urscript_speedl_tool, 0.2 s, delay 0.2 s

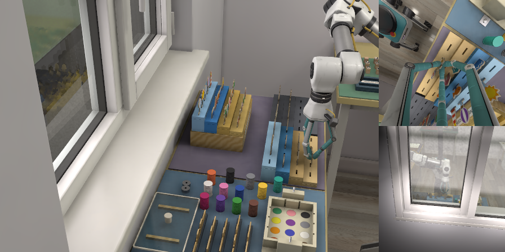R 378 901 1229, 0 100 0, -98 0 21, 0, tips 0 -8 198, 4 3 199, -4 3 199. Base. Camera 937, 0 54 84, 100 0 0

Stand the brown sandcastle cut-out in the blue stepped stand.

speedl(in_tool([0.006, -0.004, 0.031, -0.14, -0.08, 0.00]), a=5)
rq_move(243)
set_thumb([0.000, 0.000, 0.000])
set_index([0.000, 0.000, 0.000])
set_middle([0.000, 0.000, 0.000])
set_base([0.000, 0.000, 0.00])
